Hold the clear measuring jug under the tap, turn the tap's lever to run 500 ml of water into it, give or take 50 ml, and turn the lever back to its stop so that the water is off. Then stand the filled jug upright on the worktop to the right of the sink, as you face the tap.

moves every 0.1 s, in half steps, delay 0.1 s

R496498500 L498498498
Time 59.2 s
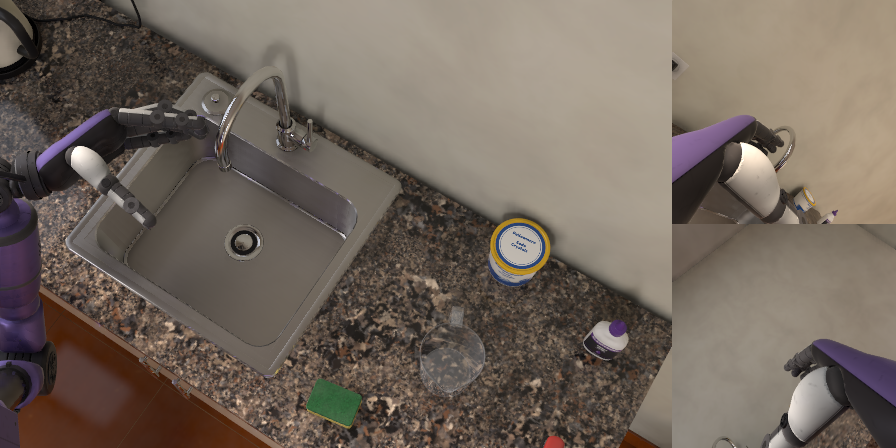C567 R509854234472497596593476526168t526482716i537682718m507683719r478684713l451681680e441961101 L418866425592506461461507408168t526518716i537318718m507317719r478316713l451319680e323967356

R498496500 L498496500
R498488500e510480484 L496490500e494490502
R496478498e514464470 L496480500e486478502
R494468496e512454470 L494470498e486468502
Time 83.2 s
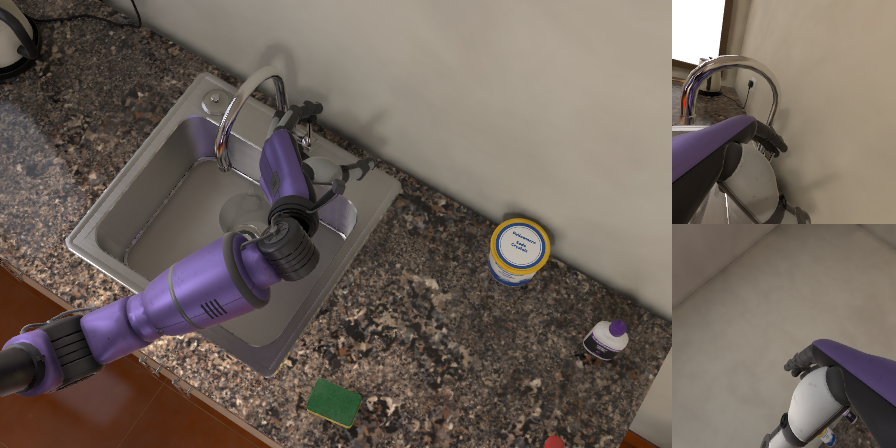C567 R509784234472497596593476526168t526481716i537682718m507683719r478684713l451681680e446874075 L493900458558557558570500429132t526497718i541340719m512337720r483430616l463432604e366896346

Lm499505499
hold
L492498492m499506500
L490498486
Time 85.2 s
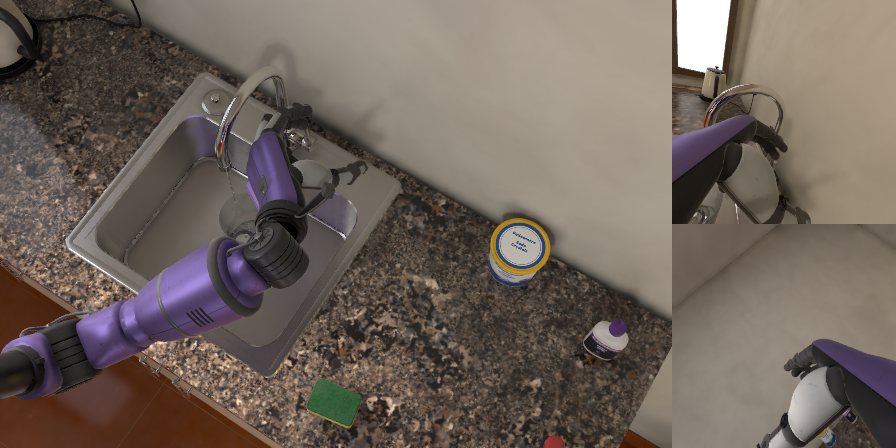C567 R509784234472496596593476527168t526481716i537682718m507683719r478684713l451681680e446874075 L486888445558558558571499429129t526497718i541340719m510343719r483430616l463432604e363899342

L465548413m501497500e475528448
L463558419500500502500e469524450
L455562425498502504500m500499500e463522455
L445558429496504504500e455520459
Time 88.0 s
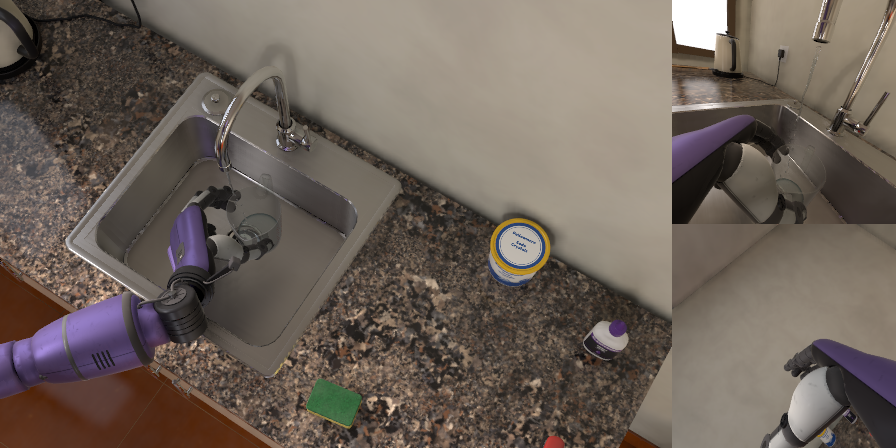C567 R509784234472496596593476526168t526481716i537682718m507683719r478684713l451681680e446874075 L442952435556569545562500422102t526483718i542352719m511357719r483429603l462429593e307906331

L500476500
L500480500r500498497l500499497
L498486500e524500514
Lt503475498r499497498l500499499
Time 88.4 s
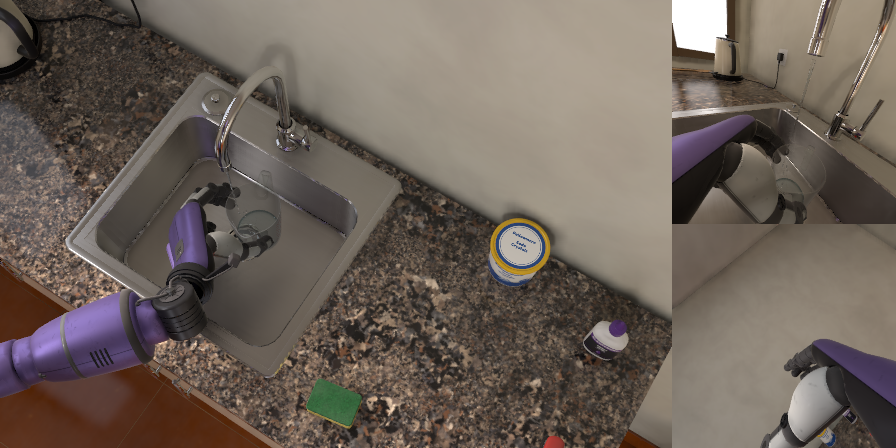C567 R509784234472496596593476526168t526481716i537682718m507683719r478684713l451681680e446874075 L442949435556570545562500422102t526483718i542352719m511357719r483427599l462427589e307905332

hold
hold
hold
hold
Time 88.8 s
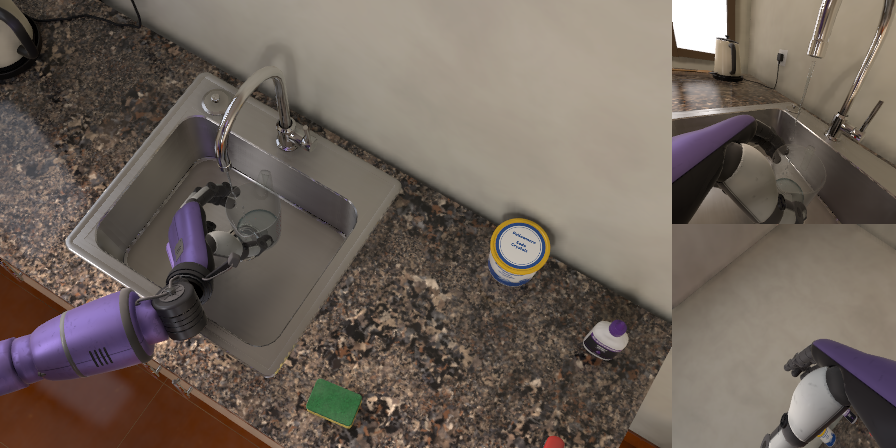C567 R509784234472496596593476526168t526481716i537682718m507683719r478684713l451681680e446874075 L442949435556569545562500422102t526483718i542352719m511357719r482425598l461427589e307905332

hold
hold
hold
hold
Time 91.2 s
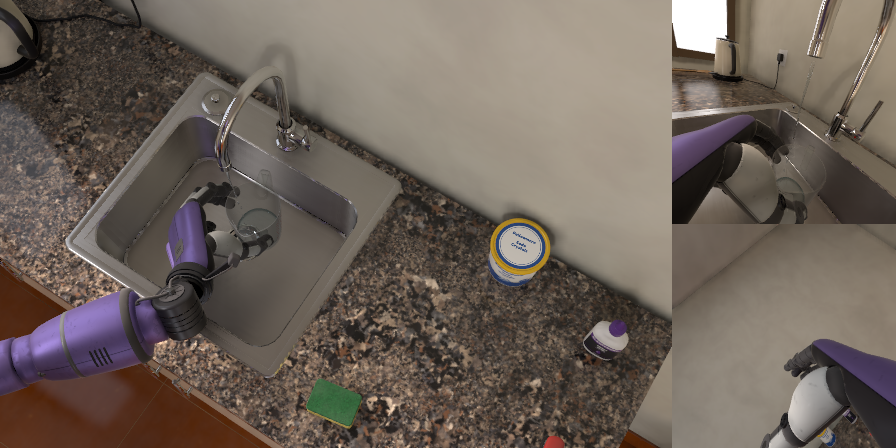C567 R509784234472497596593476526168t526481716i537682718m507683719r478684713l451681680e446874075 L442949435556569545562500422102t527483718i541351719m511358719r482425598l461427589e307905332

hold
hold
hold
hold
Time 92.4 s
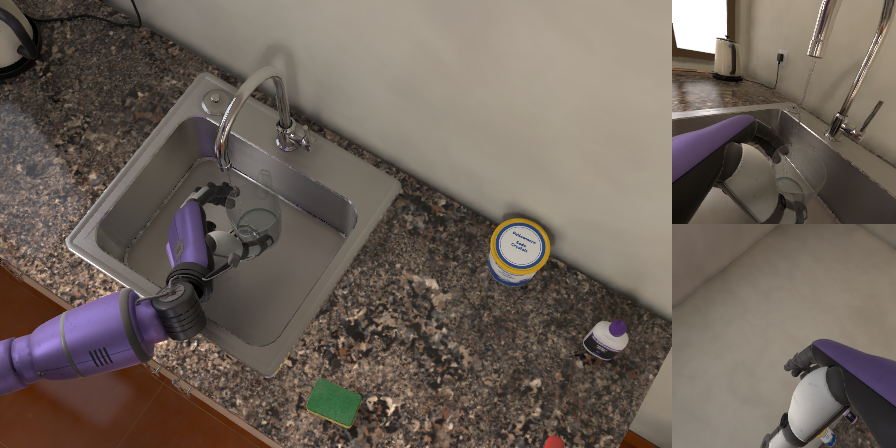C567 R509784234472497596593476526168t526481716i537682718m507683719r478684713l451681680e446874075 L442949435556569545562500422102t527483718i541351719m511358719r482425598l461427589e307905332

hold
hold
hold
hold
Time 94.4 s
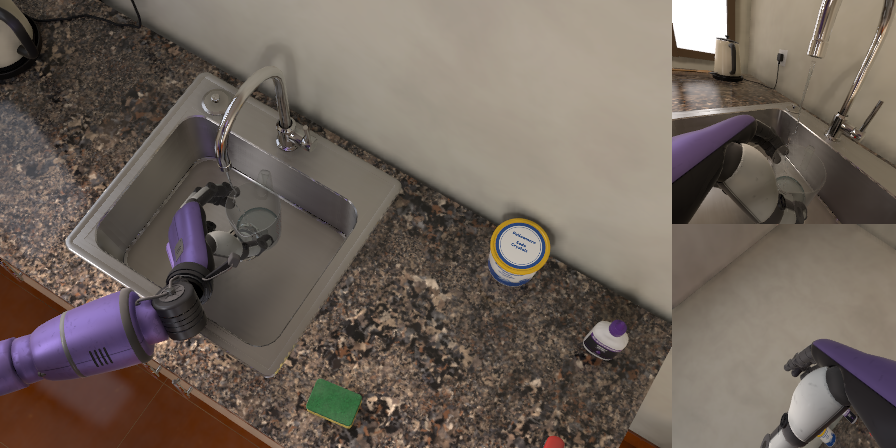C567 R509784234472497596593476526168t526481716i537682718m507683719r478684713l451681680e446874075 L442949435556569545562500422102t527483718i541352719m511358719r482425598l461427589e307905332

hold
hold
hold
hold
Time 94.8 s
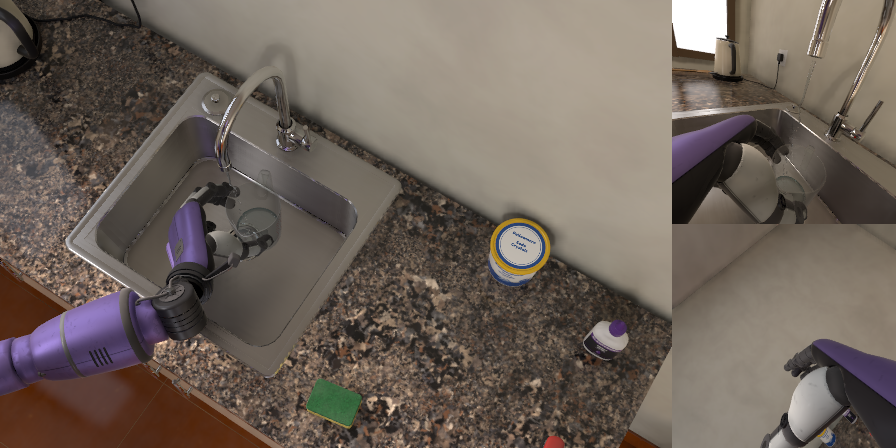C567 R509784234472497596593476526168t526481716i537682718m507683719r478684713l451681680e446874075 L442949435556569545562500422102t527483718i541352719m511358719r482425598l461427589e307905332

hold
hold
hold
hold
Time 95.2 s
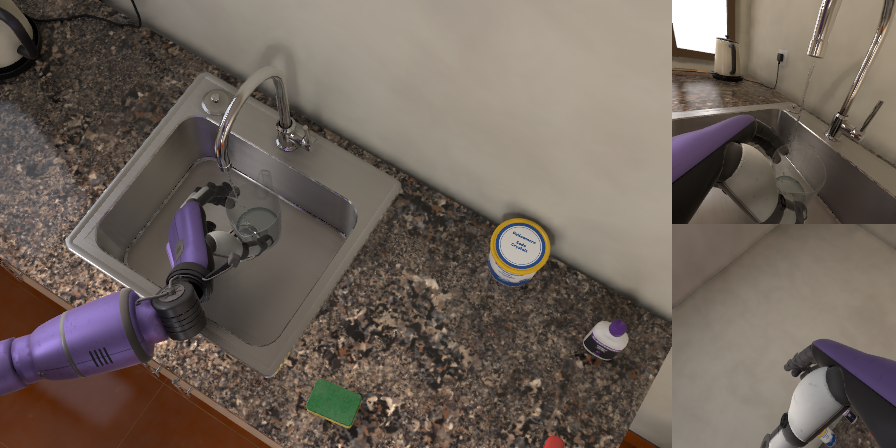C567 R509784234472497596593476526168t526481716i537682718m507683719r478684713l451681680e446874075 L442949435556569545562500422102t527483718i541352719m511358719r482425598l461427589e307905332

hold
hold
hold
hold
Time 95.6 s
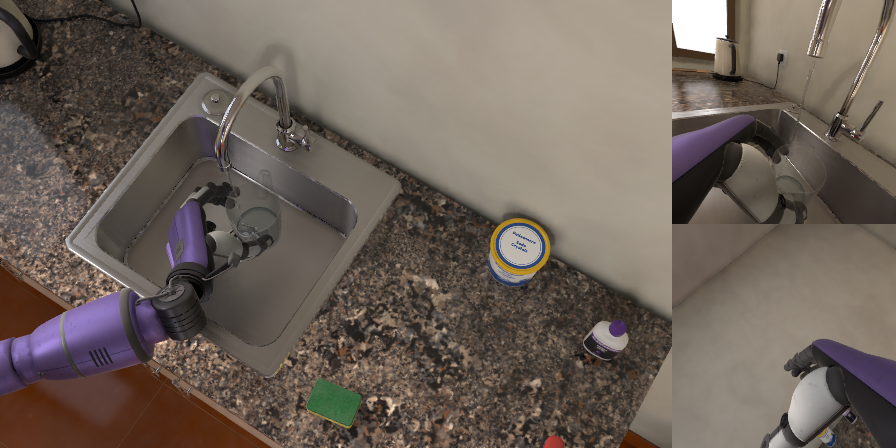C567 R509784234472497596593476526168t526481716i537682718m507683719r478684713l451681680e446874075 L442949435556569545562500422102t527483718i541352719m511358719r482425598l461427589e307905332

hold
hold
hold
hold
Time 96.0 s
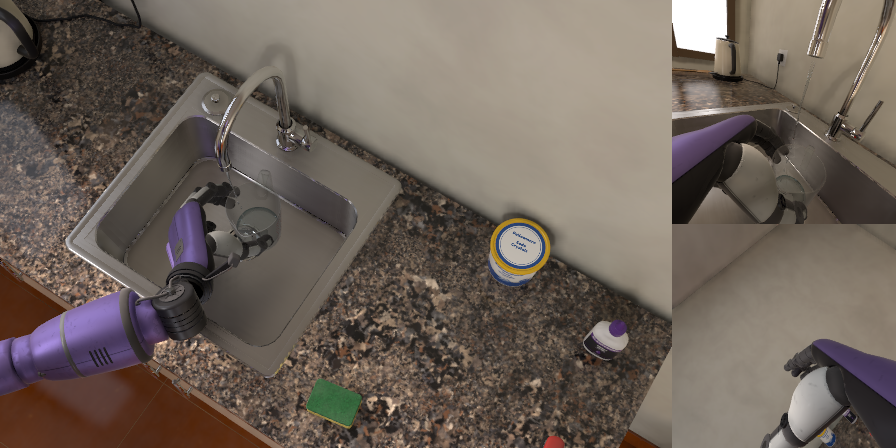C567 R509784234472497596593476526168t526481716i537682718m507683719r478684713l451681680e446874075 L442949435556569545562500422102t527483718i541352719m511358719r482425598l461427589e307905332

hold
hold
hold
hold
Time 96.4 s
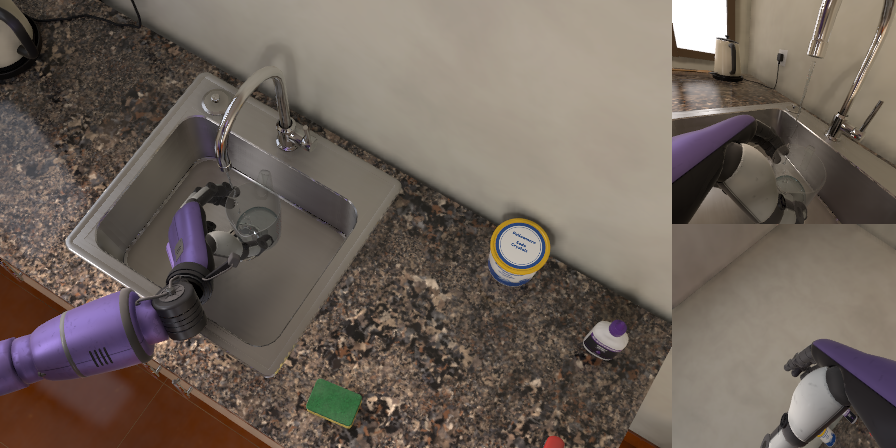C567 R509784234472497596593476526168t526481716i537682718m507683719r478684713l451681680e446874075 L442949435556569545562500422102t526483718i541352719m511358719r482425598l461427589e307905332

hold
hold
hold
hold
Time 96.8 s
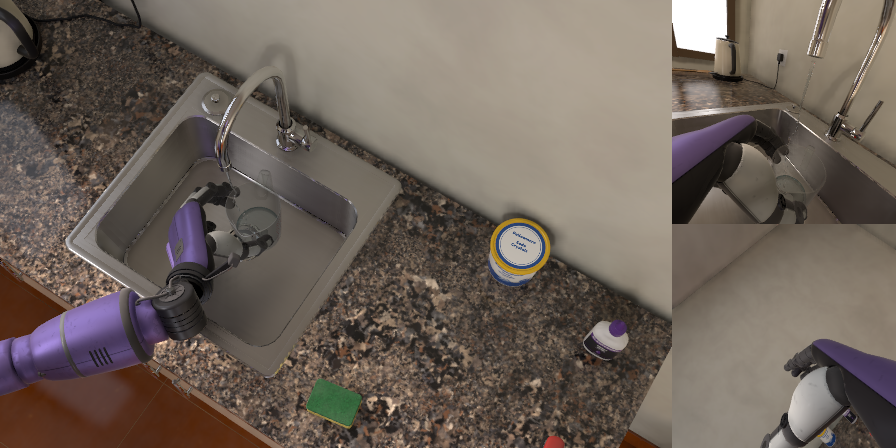C567 R509784234472497596593476526168t526481716i537682718m507683719r478684713l451681680e446874075 L442949435556569545562500422102t526483718i541352719m511358719r482425598l461427589e307905332

hold
hold
hold
hold
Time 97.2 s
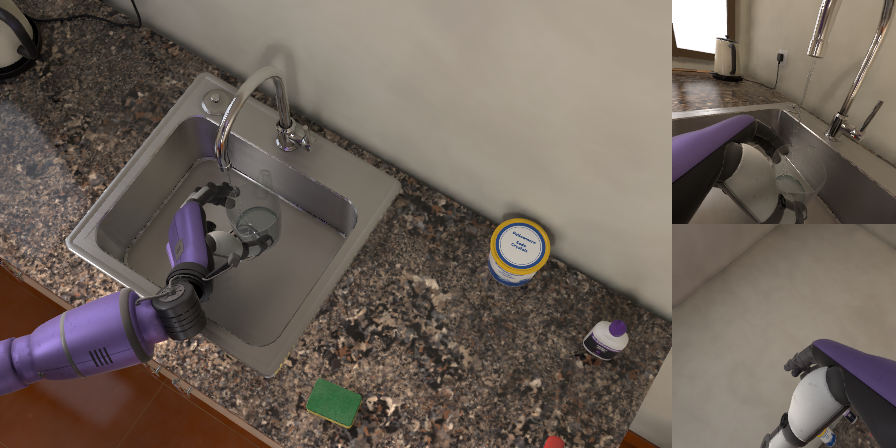C567 R509784234472497596593476526168t526481716i537682718m507683719r478684713l451681680e446874075 L442949435556569545562500422102t526483718i541352719m511358719r482425598l461427589e307905332

hold
hold
hold
hold
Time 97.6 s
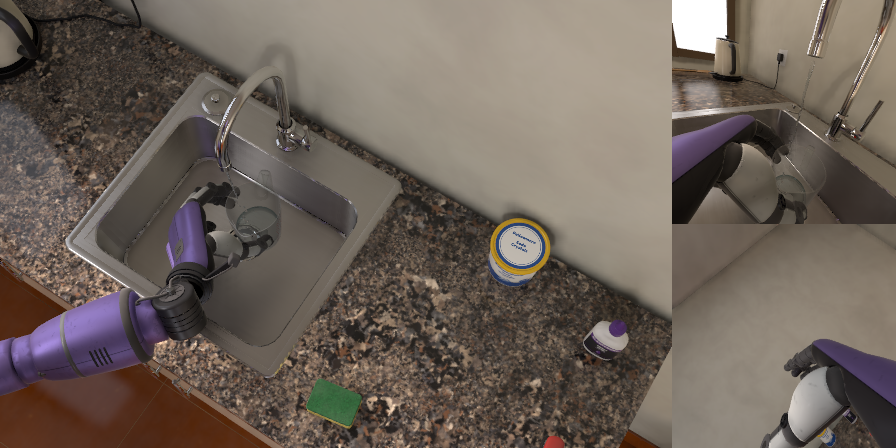C567 R509784234472497596593476526168t526481716i537682718m507683719r478684713l451681680e446874075 L442949435556569545562500422102t526483718i541352719m511358719r482425598l461427589e307905332

hold
hold
hold
hold
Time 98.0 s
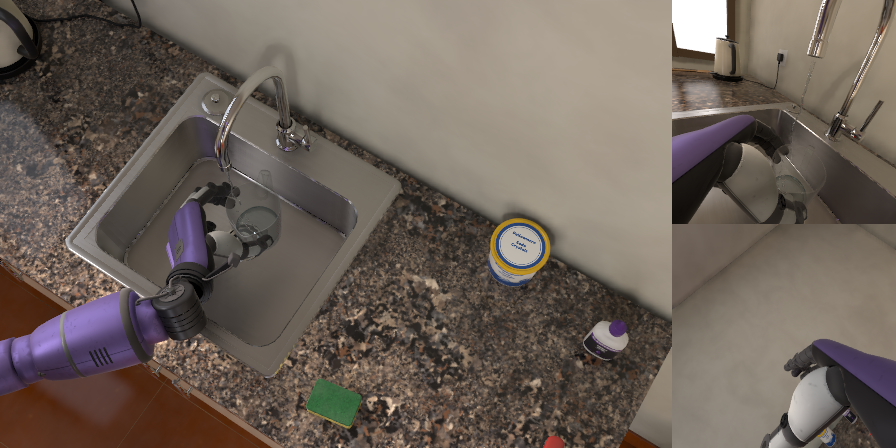C567 R509784234472497596593476526168t526481716i537682718m507683719r478684713l451681680e446874075 L442949435556569545562500422102t526483718i541352719m511358719r482425598l461427589e307905332

hold
hold
hold
hold
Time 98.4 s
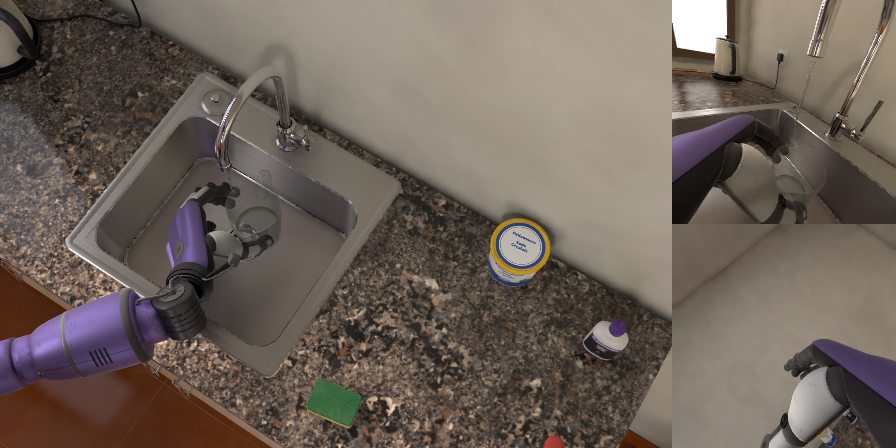C567 R509784234472497596593476526168t526481716i537682718m507683719r478684713l451681680e446874075 L442949435556569545562500422102t526483718i541352719m511358719r482425598l461427589e307905332

hold
hold
hold
hold
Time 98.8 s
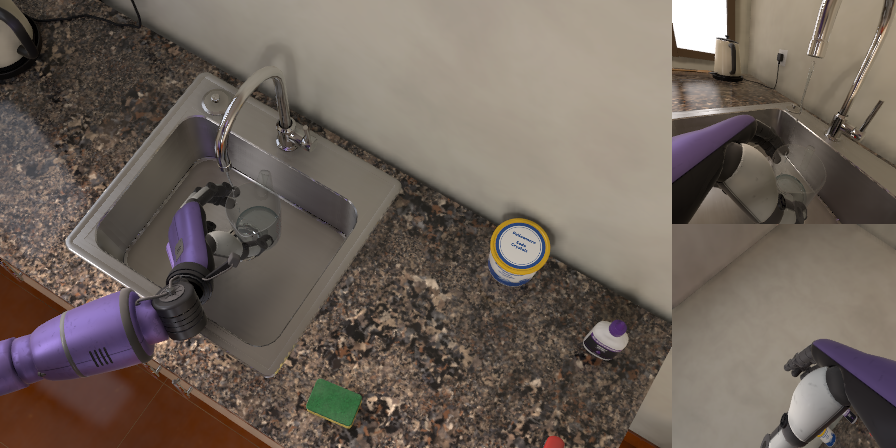C567 R509784234472497596593476526168t526481716i537682718m507683719r478684713l451681680e446874075 L442949435556570545562500422102t526483718i541352719m511358719r482425598l461427589e307905332

hold
hold
hold
hold
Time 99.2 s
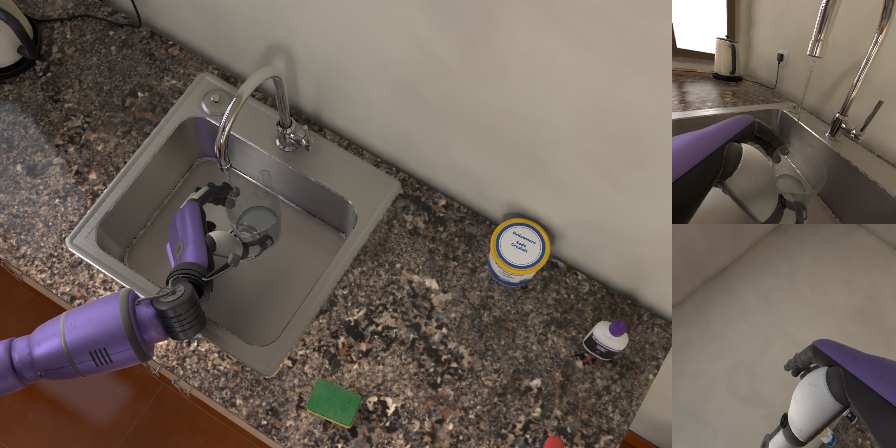C567 R509784234472497596593476526168t526481716i537682718m507683719r478684713l451681680e446874075 L442949435556570545562500422102t526483718i541352719m511358719r482425598l461427589e307905332

hold
hold
hold
hold
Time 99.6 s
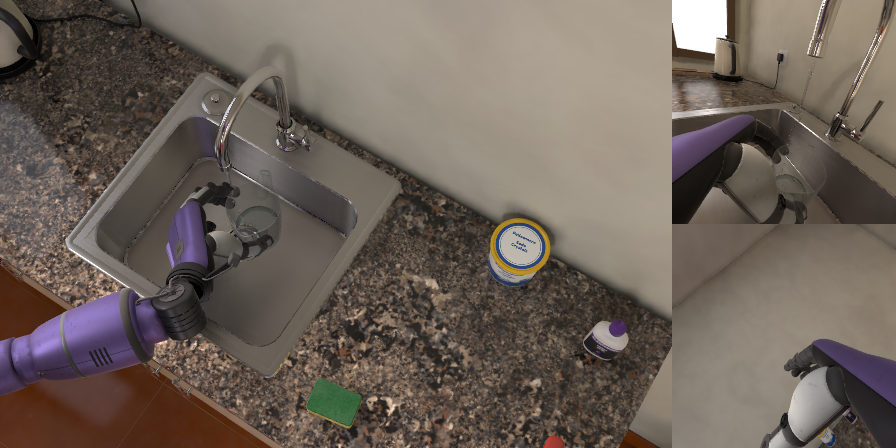C567 R509784234472497596593476526168t526481716i537682718m507683719r478684713l451681680e446874075 L442949435556570545562500422102t526483718i541352719m511358719r482425598l461427589e307905332

hold
hold
hold
hold
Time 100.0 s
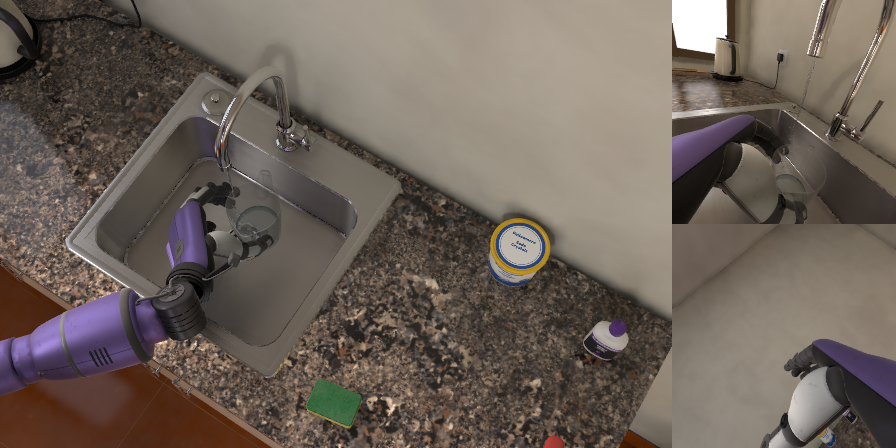C567 R509784234472497596593476526168t526481716i537682718m507683719r478684713l451681680e446874075 L442949435556570545562500422102t526483718i541352719m511358719r482425598l461427589e307905332

hold
hold
hold
hold
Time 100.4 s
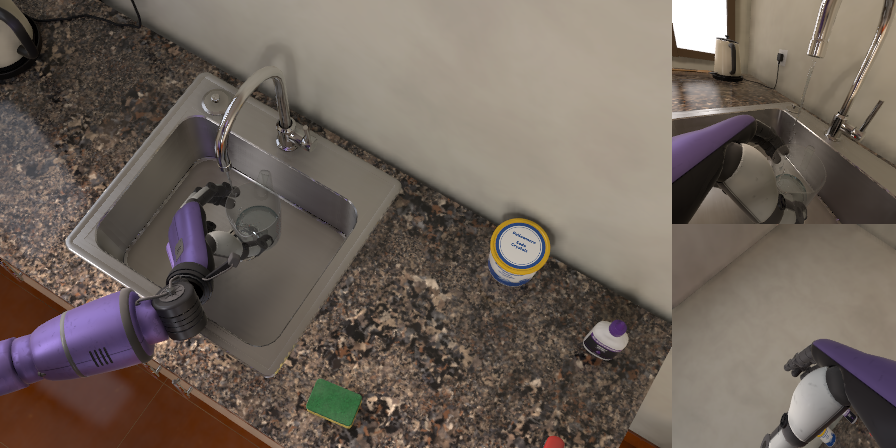C567 R509784234472497596593476526168t526481716i537682718m507683719r478684713l451681680e446874075 L442949435556570545562500422102t526483718i541352719m511358719r482425598l461427589e307905332

hold
hold
hold
hold
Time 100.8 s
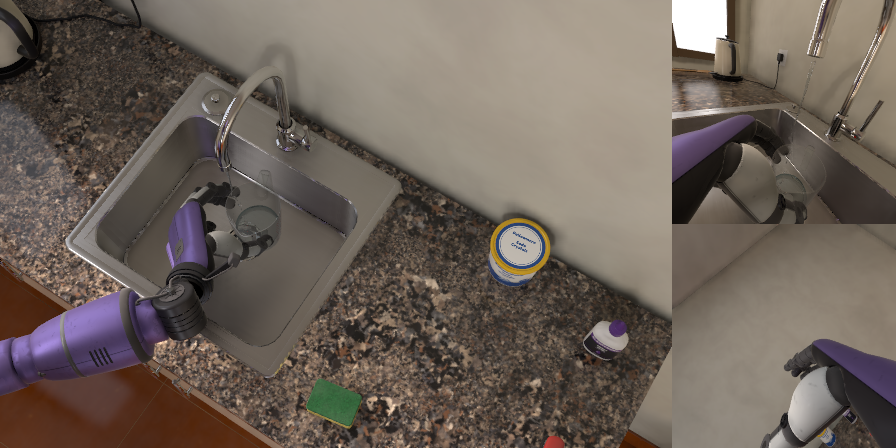C567 R509784234472497596593476526168t526481716i537682718m507683719r478684713l451681680e446874075 L442949435556570545562500422102t526483718i541352719m511358719r482425598l461427589e307905332

hold
hold
hold
hold
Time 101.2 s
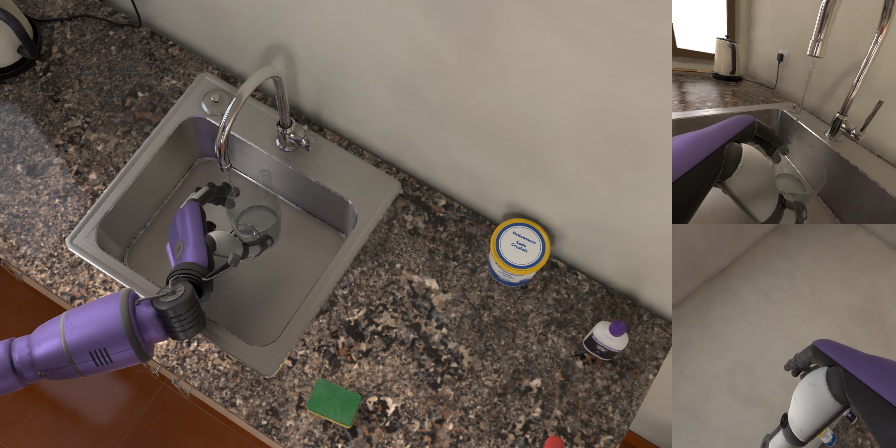C567 R509784234472497596593476526168t526481716i537682718m507683719r478684713l451681680e446874075 L442949435556570545562500422102t526483718i541352719m511358719r482425598l461427589e307905332

hold
hold
hold
hold
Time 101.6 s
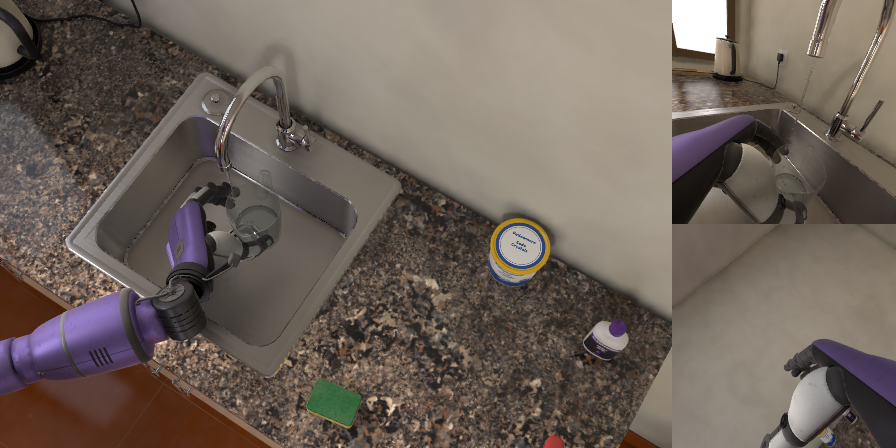C567 R509784234472497596593476526168t526481716i537682718m507683719r478684713l451681680e446874075 L442949435556570545562500422102t526483718i541352719m511358719r482425598l461427589e307905332

hold
hold
hold
hold
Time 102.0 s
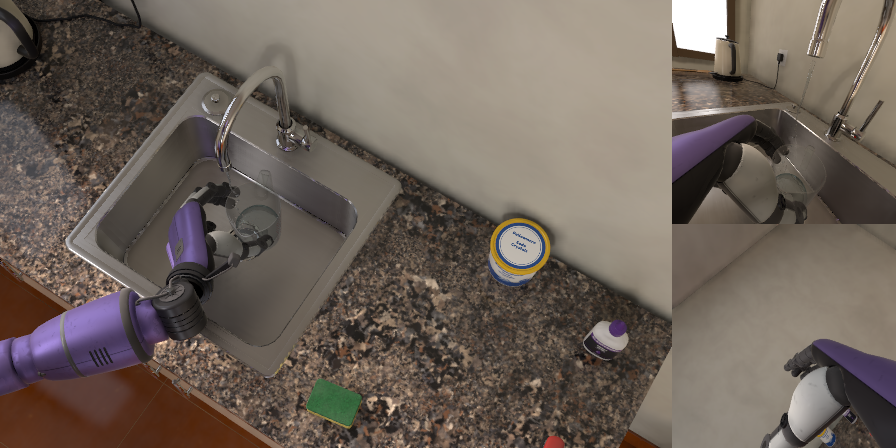C567 R509784234472497596593476526168t526481716i537682718m507683719r478684713l451681680e446874075 L442949435556570545562500422102t526483718i541352719m511358719r482425598l461427589e307905332

hold
hold
hold
hold
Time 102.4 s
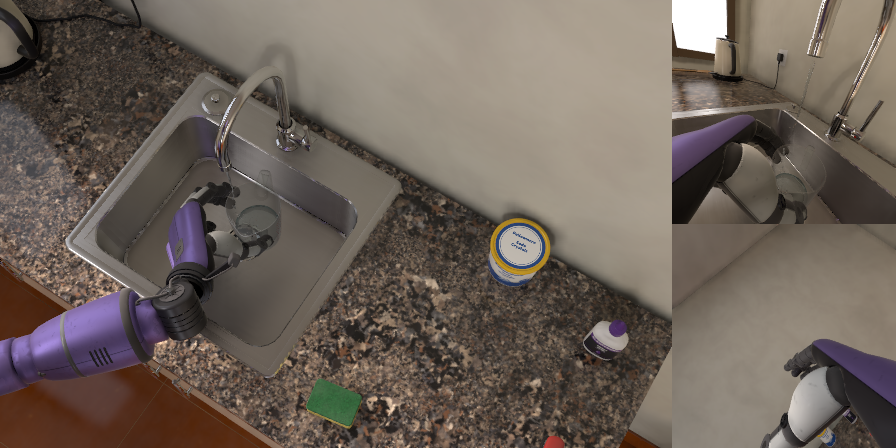C567 R509784234472497596593476526168t526481716i537682718m507683719r478684713l451681680e446874075 L442949435556570545562500422102t526483718i541352719m511358719r482425598l461427589e307905332

hold
hold
hold
hold
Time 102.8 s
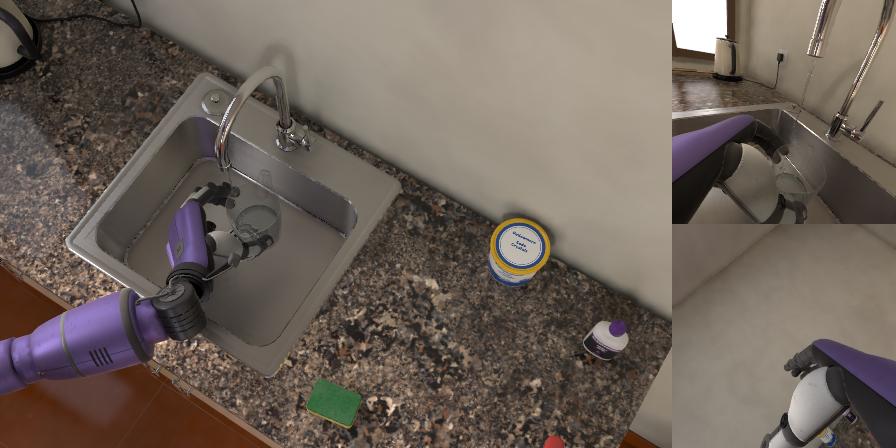C567 R509784234472497596593476526168t526481716i537682718m507683719r478684713l451681680e446874075 L442949435556570545562500422102t526483718i541352719m511358719r482425598l461427589e307905332

hold
Lt504475499m500510498
hold
hold
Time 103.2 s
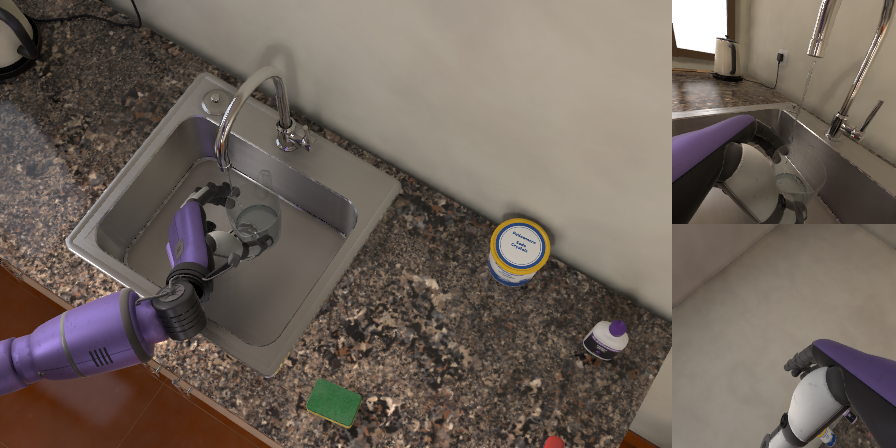C567 R509784234472497596593476526168t526481716i537682718m507683719r478684713l451681680e446874075 L442949435556570545562500422102t527483718i541352719m511358718r482425598l461427589e307905332

hold
hold
hold
hold
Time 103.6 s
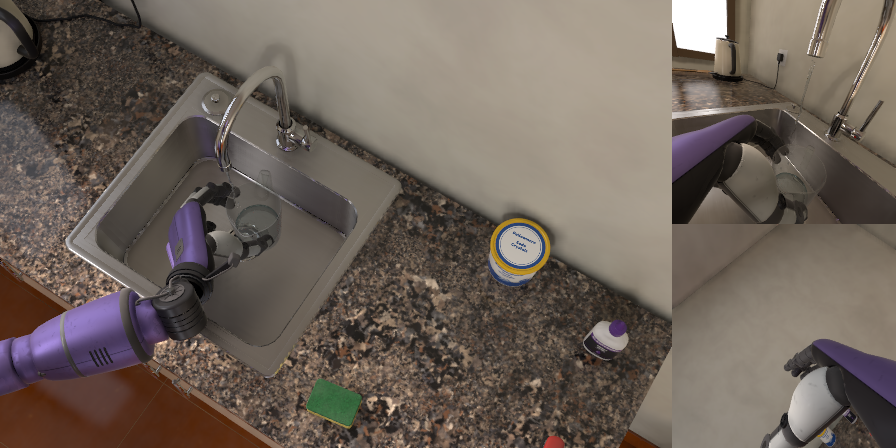C567 R509784234472497596593476526168t526481716i537682718m507683719r478684713l451681680e446874075 L442949435556570545562500422102t527483718i541352719m511358718r482425598l461427589e307905332

hold
hold
hold
hold
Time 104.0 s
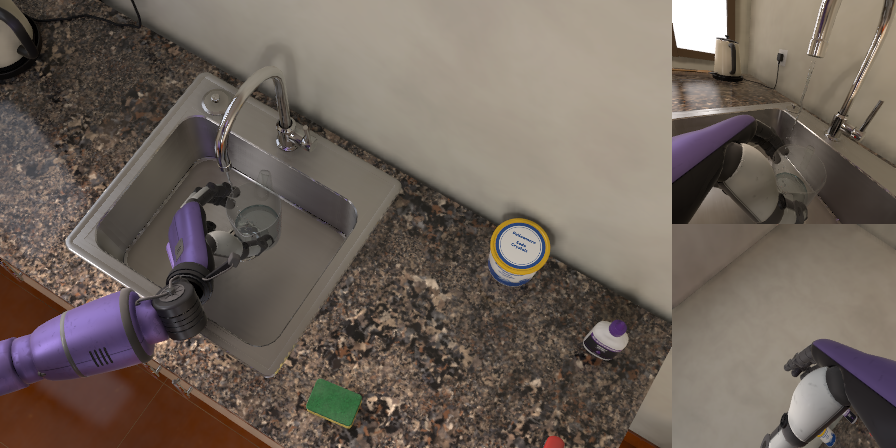C567 R509784234472497596593476526168t526481716i537682718m507683719r478684713l451681680e446874075 L442949435556570545562500422102t527483718i541352719m511358718r482425598l461427589e307905332

hold
hold
hold
hold
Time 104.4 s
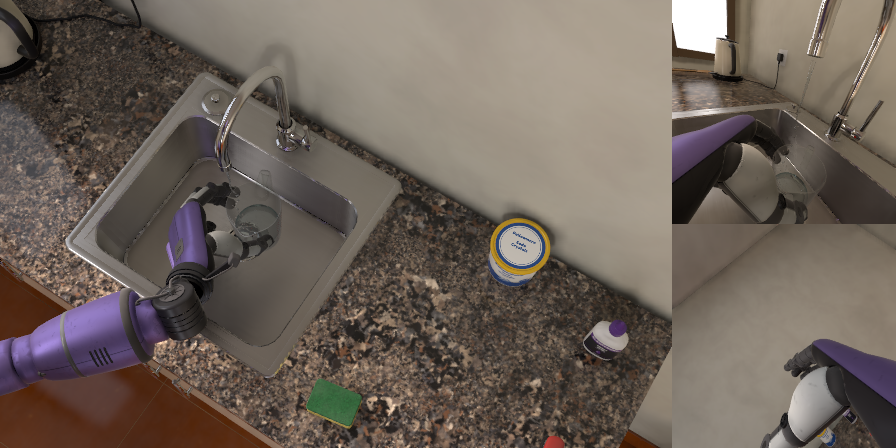C567 R509784234472497596593476526168t526481716i537682718m507683719r478684713l451681680e446874075 L442949435556570545562500422102t527483718i541352719m511358718r482425598l461427589e307905332

hold
Lt502474498
hold
hold
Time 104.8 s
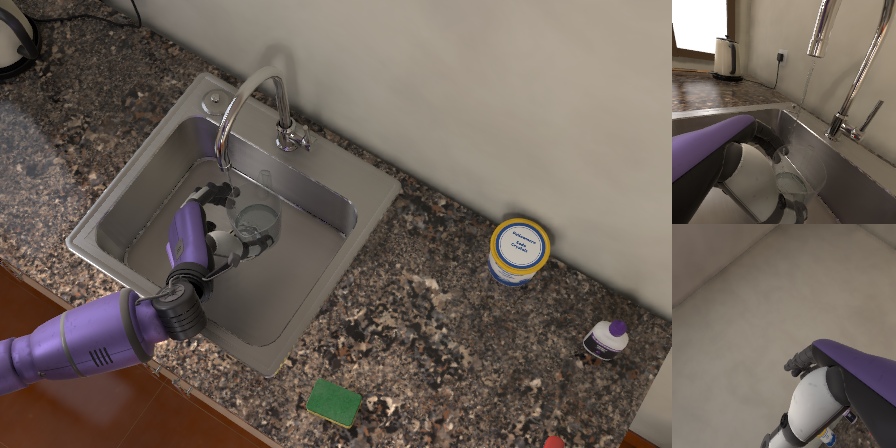C567 R509784234472497596593476526168t526481716i537682718m507683719r478684713l451681680e446874075 L442949435556570545562500422102t526483718i541352719m511358718r482425598l461427589e307905332

hold
hold
hold
hold
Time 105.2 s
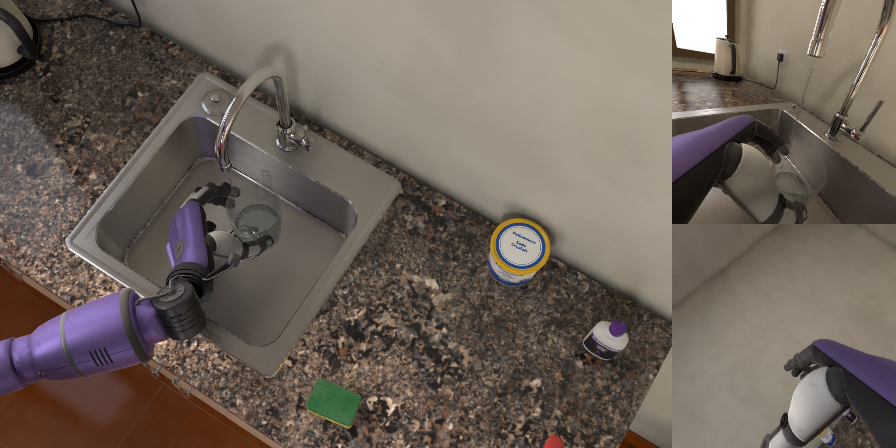C567 R509784234472497596593476526168t526481716i537682718m507683719r478684713l451681680e446874075 L442949435556570545562500422102t526483718i541352719m511358718r482425598l461427589e307905332

hold
hold
hold
hold
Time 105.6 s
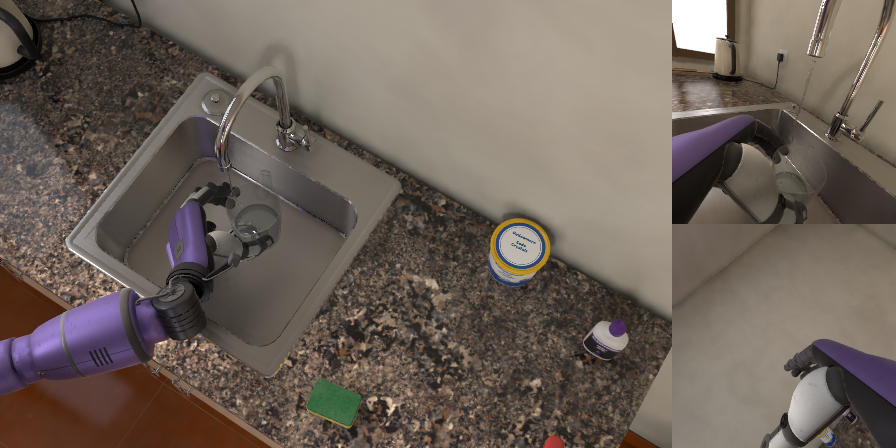C567 R509784234472497596593476526168t526481716i537682718m507683719r478684713l451681680e446874075 L442949435556570545562500422102t526483718i541352719m511358718r482425598l461427589e307905332

hold
hold
hold
hold
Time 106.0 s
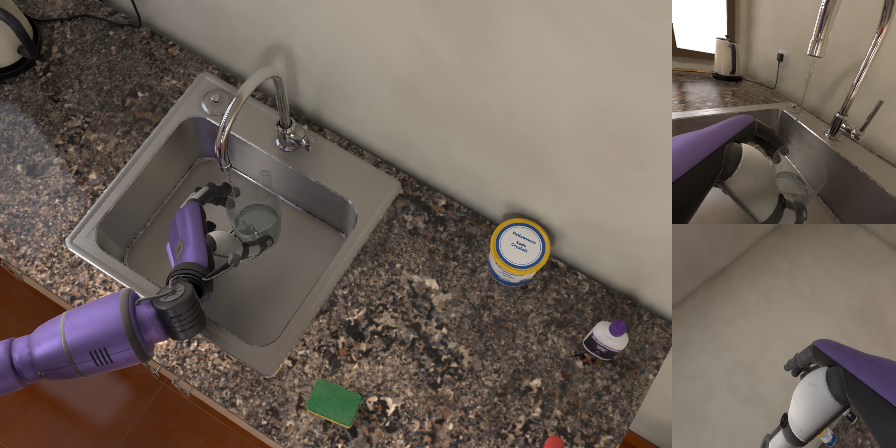C567 R509784234472497596593476526168t526481716i537682718m507683719r478684713l451681680e446874075 L442949435556570545562500422102t526483718i541352719m511358718r482425598l461427589e307905332

hold
hold
hold
hold
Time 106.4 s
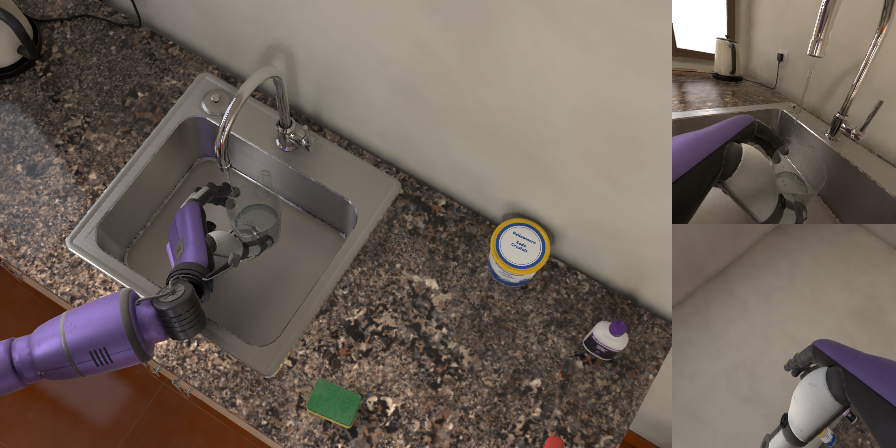C567 R509784234472497596593476526168t526481716i537682718m507683719r478684713l451681680e446874075 L442949435556570545562500422102t526483718i541352719m511358718r482425598l461427589e307905332

hold
hold
hold
hold
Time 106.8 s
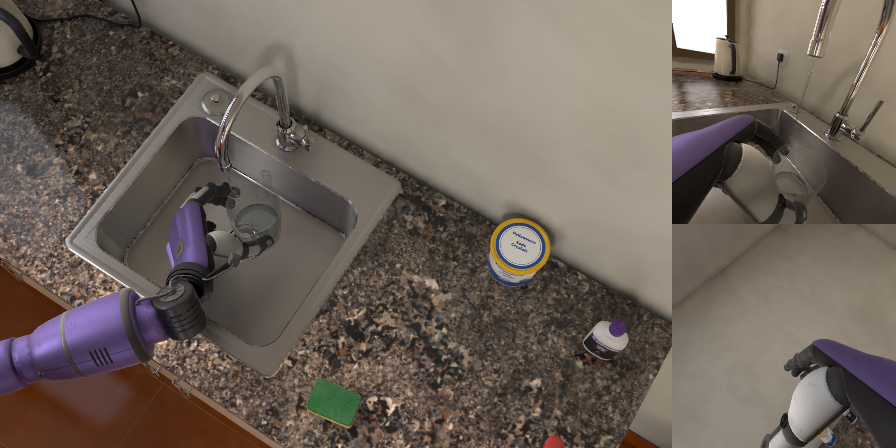C567 R509784234472497596593476526168t526481716i537682718m507683719r478684713l451681680e446874075 L442949435556570545562500422102t526483718i541352719m511358718r482425598l461427589e307905332

hold
hold
hold
hold
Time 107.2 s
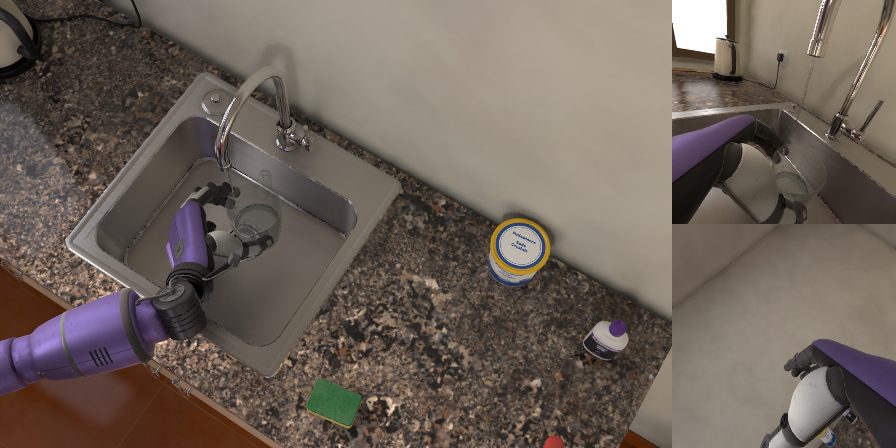C567 R509784234472497596593476526168t526481716i537682718m507683719r478684713l451681680e446874075 L442949435556570545562500422102t526483718i541352719m511358718r482425598l461427589e307905332

hold
hold
hold
hold
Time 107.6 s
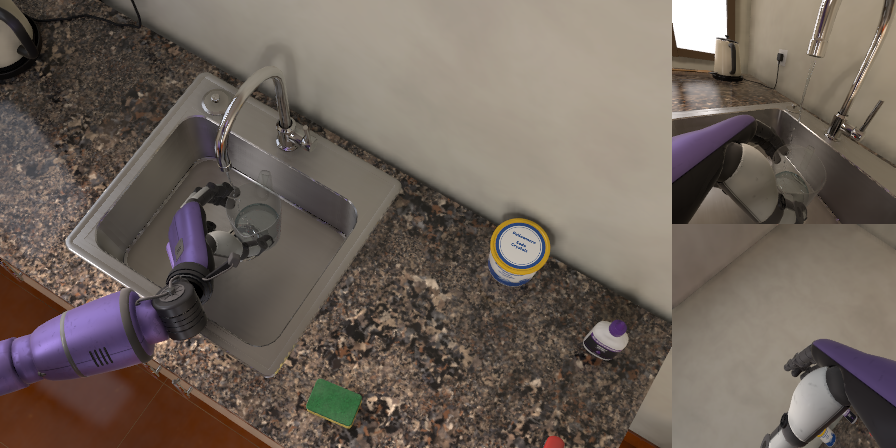C567 R509784234472497596593476526168t526481716i537682718m507683719r478684713l451681680e446874075 L442949435556570545562500422102t526483718i541352719m511358718r482425598l461427589e307905332

hold
hold
hold
Lt504475498
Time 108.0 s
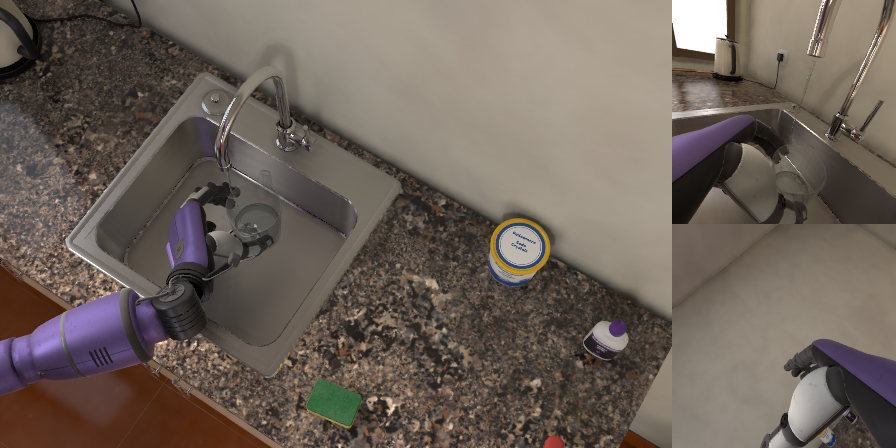C567 R509784234472497596593476526168t526481716i537682718m507683719r478684713l451681680e446874075 L442949435556570545562500422102t526483718i541352719m511358718r482425598l461427589e307905332

hold
hold
hold
hold
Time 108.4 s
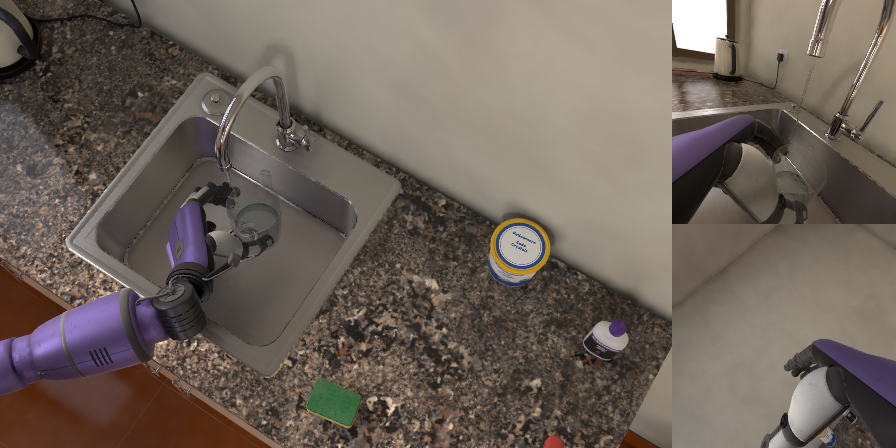C567 R509784234472497596593476526168t526481716i537682718m507683719r478684713l451681680e446874075 L442949435556570545562500422102t527483718i541352719m511358718r482425598l461427589e307905332

hold
hold
hold
hold
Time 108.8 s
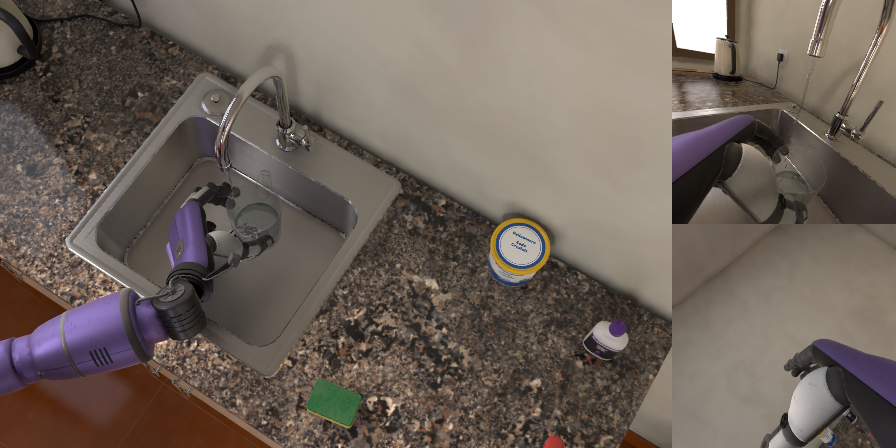C567 R509784234472497596593476526168t526481716i537682718m507683719r478684713l451681680e446874075 L442949435556570545562500422102t527483718i541352719m511358718r482425598l461427589e307905332

hold
hold
hold
hold
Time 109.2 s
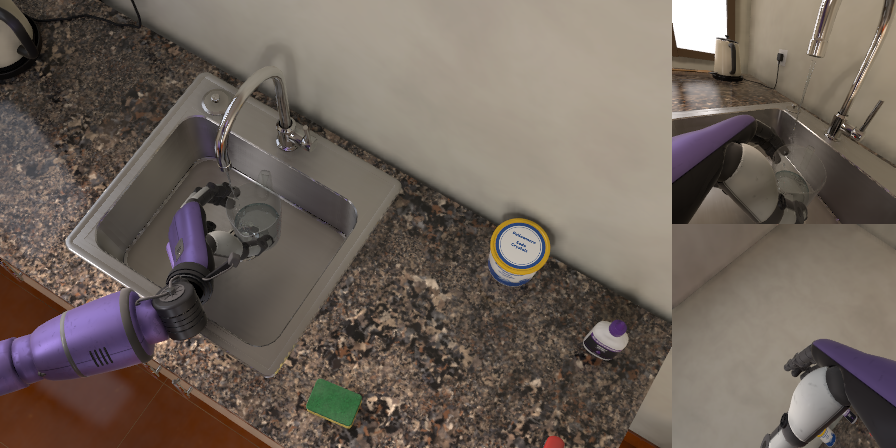C567 R509784234472497596593476526168t526481716i537682718m507683719r478684713l451681680e446874075 L442949435556570545562500422102t527483718i541352719m511358718r482425598l461427589e307905332

hold
hold
hold
hold
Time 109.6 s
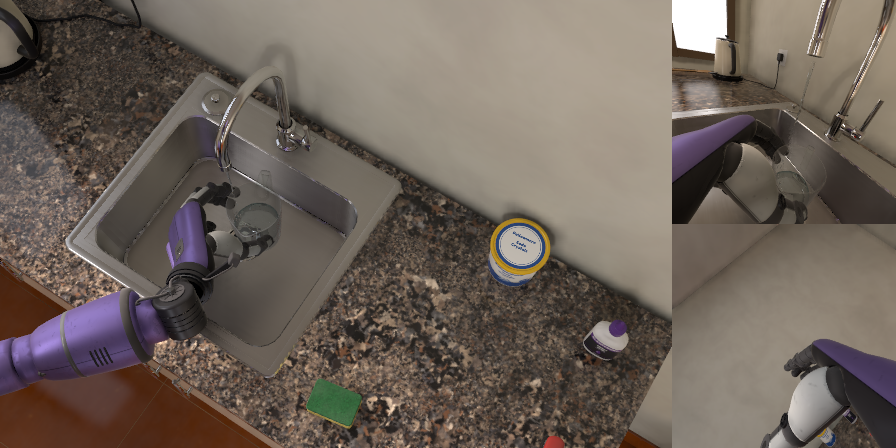C567 R509784234472497596593476526168t526481716i537682718m507683719r478684713l451681680e446874075 L442949435556570545562500422102t527483718i541352719m511358718r482425598l461427589e307905332

hold
hold
hold
hold
